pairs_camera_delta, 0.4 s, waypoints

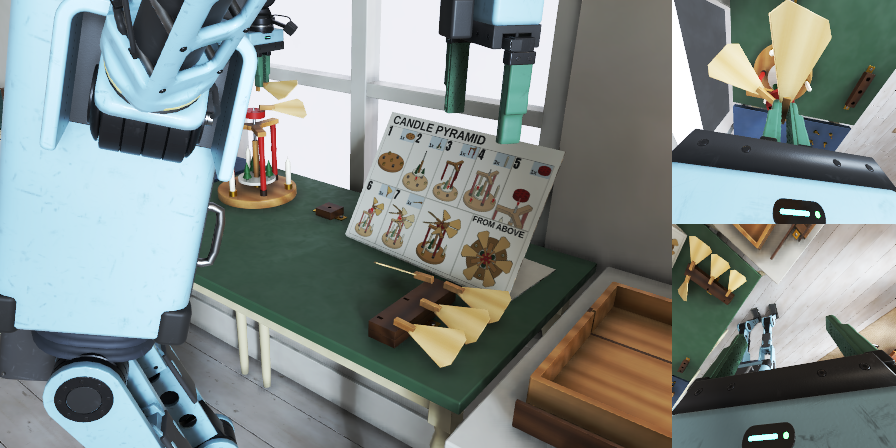R 145 -110 631, 0 91 41, 25 40 -88, 110. L -182 -351 1533, -2 90 43, -65 31 -69, 9. Base. Camera 613, 0 -91 -41

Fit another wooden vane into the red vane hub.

R: position x=+0 y=+0 z=+0 | L: position x=-1 y=+36 z=+18 rotation rx=+0.2 ry=-0.6 rz=-0.1 grip=-9 | base forward=+0 left=+0 turn_left=+0.0
